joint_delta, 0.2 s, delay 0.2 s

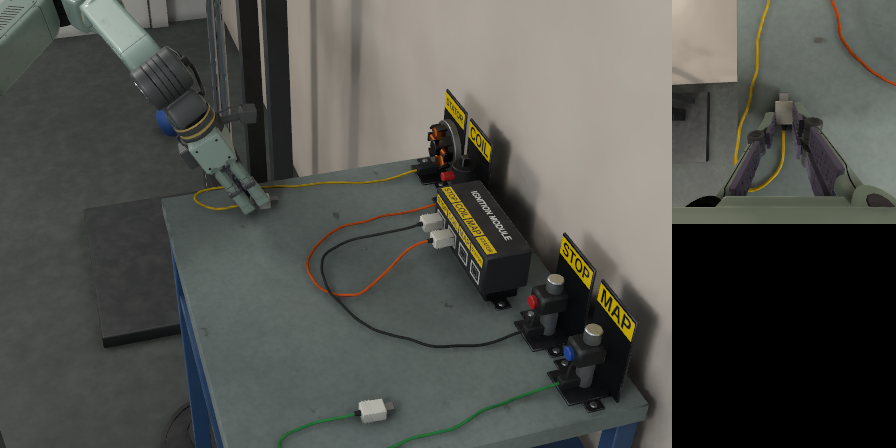R joints -76 99 84 138 107 80 -76, 660 58 27, 46 9 -88, 19 -98 0, 21. Torso joints 618. Camera 730 -1192 883, 4 80 -59, 100 -5 0

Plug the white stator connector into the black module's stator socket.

R596544447411431534495479
